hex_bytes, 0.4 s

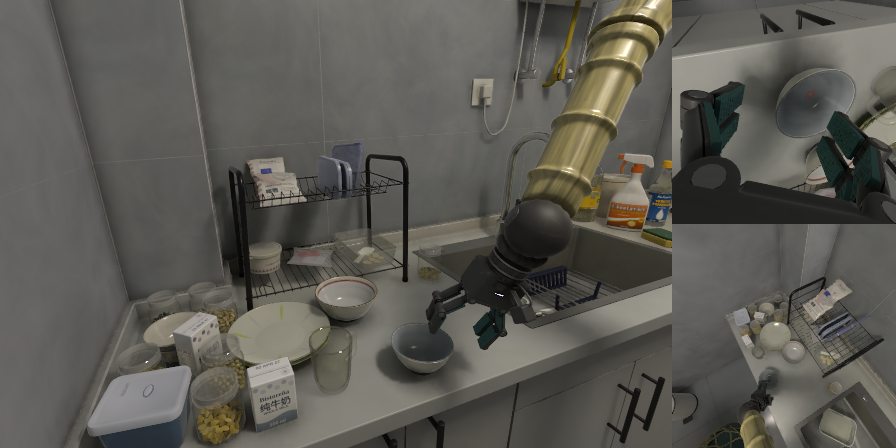R 208 378 521, -36 90 24, -93 -37 0, 89. Camera 469, -1 31 95, 100 4 0

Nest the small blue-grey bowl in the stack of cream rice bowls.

80B7DF9328008037FE9EB
